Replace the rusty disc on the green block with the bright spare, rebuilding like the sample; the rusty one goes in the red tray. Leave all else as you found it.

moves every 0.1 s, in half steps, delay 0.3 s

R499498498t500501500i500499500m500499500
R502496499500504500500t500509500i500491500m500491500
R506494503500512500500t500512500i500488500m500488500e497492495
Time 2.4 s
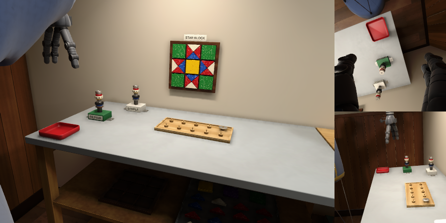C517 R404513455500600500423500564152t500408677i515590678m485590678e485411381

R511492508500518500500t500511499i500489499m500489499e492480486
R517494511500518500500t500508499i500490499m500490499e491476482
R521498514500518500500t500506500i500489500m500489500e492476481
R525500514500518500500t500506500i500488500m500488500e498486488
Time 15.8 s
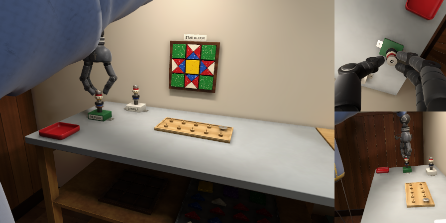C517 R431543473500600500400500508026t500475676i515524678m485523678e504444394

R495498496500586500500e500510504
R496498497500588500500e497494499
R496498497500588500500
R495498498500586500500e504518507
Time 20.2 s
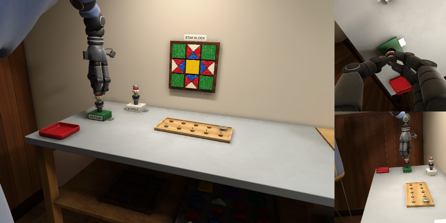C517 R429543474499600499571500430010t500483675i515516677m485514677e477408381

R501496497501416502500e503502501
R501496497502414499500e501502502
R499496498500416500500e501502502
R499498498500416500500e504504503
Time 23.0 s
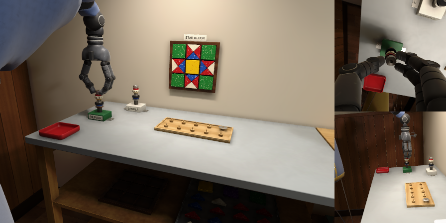C517 R429543473500600500597500476023t500477676i515522677m485522677e489419386

R500498500499608498500
R502498499499606498500
R502498499499604498500e520538512
R502498499500604500500
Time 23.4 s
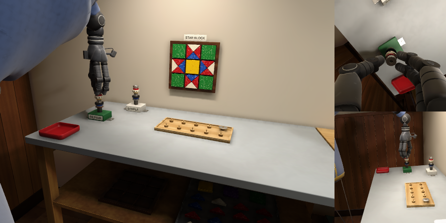C517 R429543474499600500552500415026t500475677i515523678m485523678e496428390

R501498497499602498500
R501498497499602498500
R499500498499602498500e513534511
R499498498500600500500
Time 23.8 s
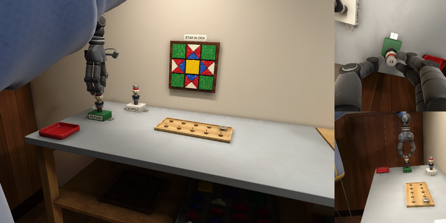C517 R430543474499600500478500402026t500475677i515523678m485524678e501436392

R501498497499596498500
R500498496499590498500e500502500
R498498496500588500500e496490497
R498496496500586500500
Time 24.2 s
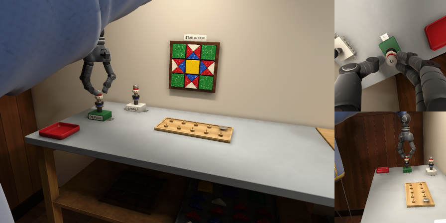C517 R431543474499600500418500443026t500475677i515523678m485524678e504444394

R498498496500586500500e504508503
R501500497500586500500e497494499
R498498496499586498500
R497498495500584500500e503514505
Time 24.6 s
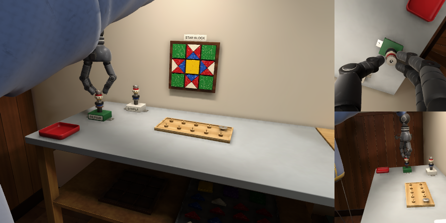C517 R431543473500600500400500503026t500475677i515523678m485524678e505444394

R496498497500586500500e497496499
R498498496500588500500e497496499
R496496497500588500500
R496498497500588500500e498500501
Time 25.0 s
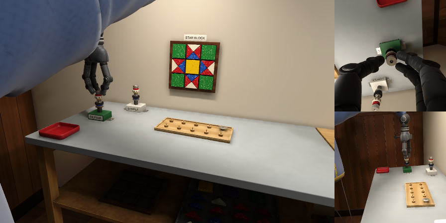C517 R431543473500600501421500562026t500475677i515523678m485524678e505445395

R497498499498590501500e495490498
R495496498500588500500
R496498497500574500500e498500501
R497500499500556500500e487474493
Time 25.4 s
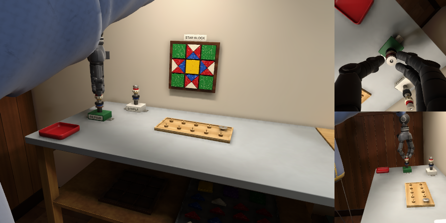C517 R430543472500600500475500597026t500475677i515523678m485524678e505444394

R497498499500532500500
hold
hold
hold
